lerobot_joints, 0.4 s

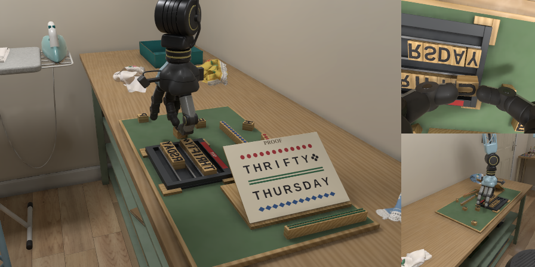R joints -42 69 -3 121 -23 -12 -52, 401 289 82, -1 3 -100, -44 90 3, 22, tips 0 -25 158, 30 103 172, 0 21 160, -30 103 172. Torso joints 844. Camera 452 -630 484, 0 91 -41, 100 0 1
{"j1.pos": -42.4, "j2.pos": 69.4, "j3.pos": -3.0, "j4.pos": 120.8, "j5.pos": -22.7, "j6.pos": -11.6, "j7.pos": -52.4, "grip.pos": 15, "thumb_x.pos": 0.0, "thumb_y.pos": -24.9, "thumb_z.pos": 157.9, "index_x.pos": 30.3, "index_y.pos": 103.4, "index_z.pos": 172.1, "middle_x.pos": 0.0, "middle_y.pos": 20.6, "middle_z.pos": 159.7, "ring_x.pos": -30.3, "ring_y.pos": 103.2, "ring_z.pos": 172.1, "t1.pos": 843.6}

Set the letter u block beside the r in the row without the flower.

{"j1.pos": -45.4, "j2.pos": 70.7, "j3.pos": -11.1, "j4.pos": 123.5, "j5.pos": -42.6, "j6.pos": -17.4, "j7.pos": -72.8, "grip.pos": 5, "thumb_x.pos": 0.0, "thumb_y.pos": -22.0, "thumb_z.pos": 156.7, "index_x.pos": 30.3, "index_y.pos": 103.1, "index_z.pos": 172.3, "middle_x.pos": 0.0, "middle_y.pos": 15.6, "middle_z.pos": 157.7, "ring_x.pos": -30.3, "ring_y.pos": 103.8, "ring_z.pos": 171.9, "t1.pos": 842.7}
